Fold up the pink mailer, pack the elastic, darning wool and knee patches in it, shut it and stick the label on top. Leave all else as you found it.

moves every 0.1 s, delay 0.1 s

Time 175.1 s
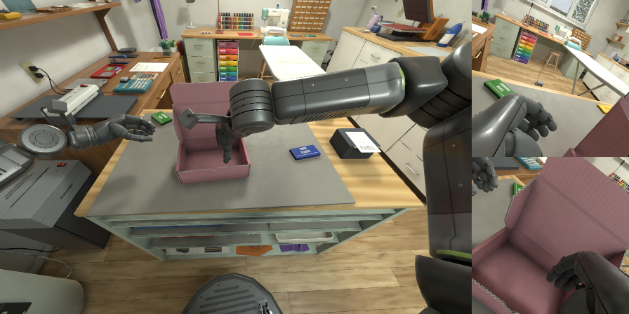C548 R497581331492600499474499597060t515508624i521584625m504584625r487585621l473587609e584522306 L433582350587547516516504401037t515479624i521427625m504427625r487427621l473424609e373567243 E491539

R557498504500499498500t500496500i500505500m500505500r500505500l500504499
R557500508t500495500i500506500m500506500r500506500l500505499
R557499508501500498500e547514469
R556499508501500498500e542513467
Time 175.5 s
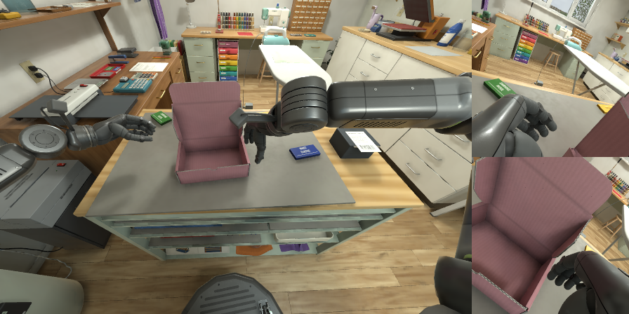C548 R516580332494600499473500596067t515506624i521588625m504588625r487589621l473590608e604526297 L433582350587548516516504401037t515479624i521427625m504427625r487427621l473424609e372567243 E491539

R556500508502500498500i500501500m500501500e539515465
R556500509502500498500
R556502511501500498500
R556503514501500498500
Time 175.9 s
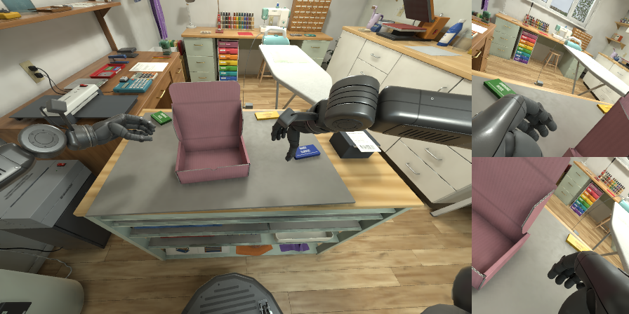C548 R540581336496600501473498596071t515504624i521590625m504590625r487591621l473592608e621532283 L433582350586548516516504401037t515479624i521427625m504427625r487427621l473424609e372567243 E491539

R553506519501500498500 L500499499
R549510525
R543514531500500498500
R536519537499500498500e498503502
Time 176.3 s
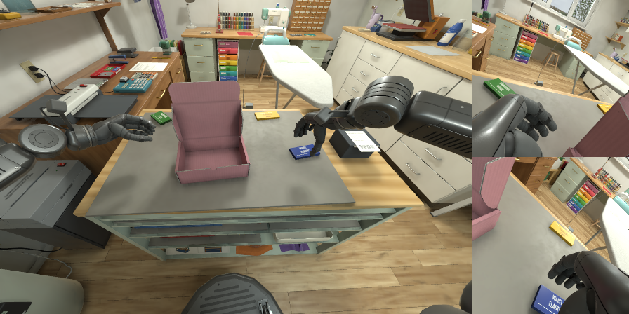C548 R561584345498600502473498596071t515503624i521590625m504590625r487591621l473592608e630540272 L433582350586548516516504401037t515479624i521427625m504427625r487427621l473424609e372567243 E491539

R527526538
R521534535499501499500
R515531524
R507517511
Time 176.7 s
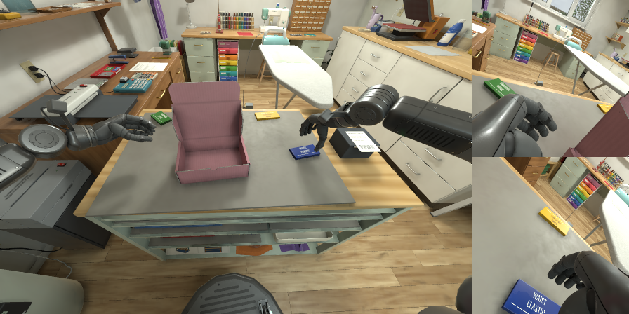C548 R571595359500600499474500596071t515503624i521590625m504590625r487591621l473592608e629542275 L433582350586548516516504401037t515479624i521427625m504427625r487427621l473424609e372567243 E491539

R501504502
hold
hold
R500509499
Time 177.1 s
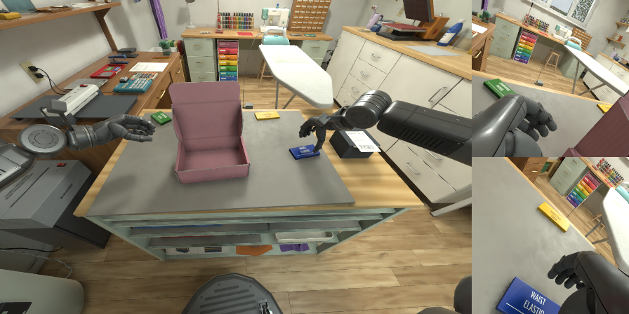C548 R572598361500600500474500596071t515503624i521590625m504590625r487591621l473592608e628543276 L433582350586548516516504401037t515479624i521427625m504427625r487427621l473424609e372567243 E491539

R500518499
R500525499500499500500
R499523500t500502500i500498500m500498500r500497500l500498501
R500519499t500507501i500497501m500499500
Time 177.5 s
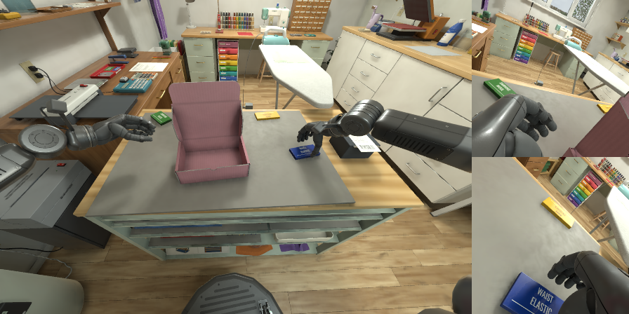C548 R572605361500600500473500596071t515503624i521590625m504590625r487591621l473592608e628545277 L433582350586548516516504401037t515479624i521427625m504427625r487427621l473424609e372567243 E491539

R500513499t500502500i500498500m500498500
R500506499
Rt500498500
hold
